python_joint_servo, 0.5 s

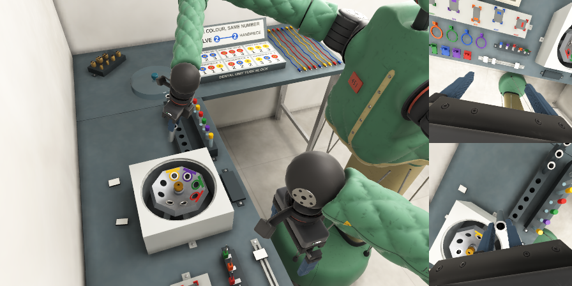R joints 107 41 -109 115 -96 85 -63, 732 -160 225, 18 -18 -97, -70 -71 0, 24. L joints 109 71 -94 123 102 -98 52, 609 377 351, 0 0 -100, 0 -100 0, 110. Torso joints 689. Base. Camera 853 607 947, -23 -65 -73, -95 31 2
right.servo_j([1.862, 0.719, -1.899, 2.002, -1.671, 1.475, -1.095])
right.gripper.move(0.024)
left.servo_j([1.899, 1.245, -1.638, 2.145, 1.787, -1.713, 0.912])
left.gripper.move(0.110)
torso.move(0.689)
base.move(0.000, 0.000, 0.000)

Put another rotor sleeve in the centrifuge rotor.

right.servo_j([1.860, 0.456, -1.919, 1.908, -1.766, 1.536, -0.927])
right.gripper.move(0.000)
left.servo_j([1.900, 1.244, -1.637, 2.146, 1.788, -1.715, 0.915])
torso.move(0.688)
